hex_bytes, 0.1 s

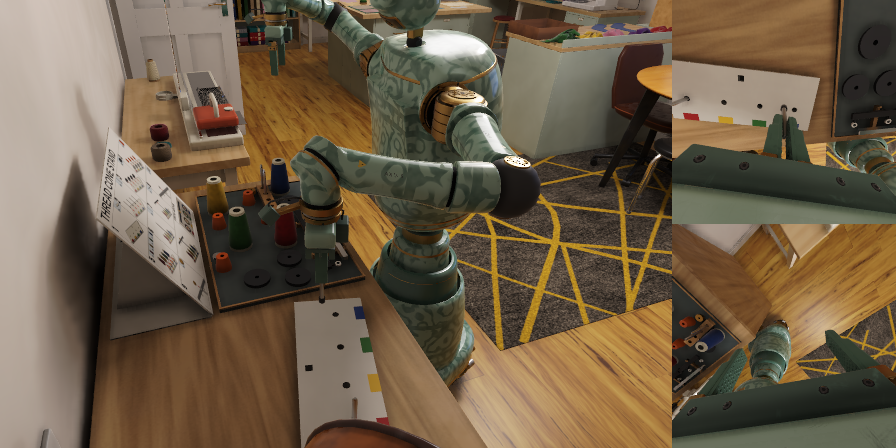R -175 371 1473, 0 100 0, 8 0 100, 110. L -21 517 640, 0 100 0, 0 0 100, 7. Base. Camera 666, 0 54 84, 100 -1 0

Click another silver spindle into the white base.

8008008008008008000007A76E583380C7FE7DCFFF800800800
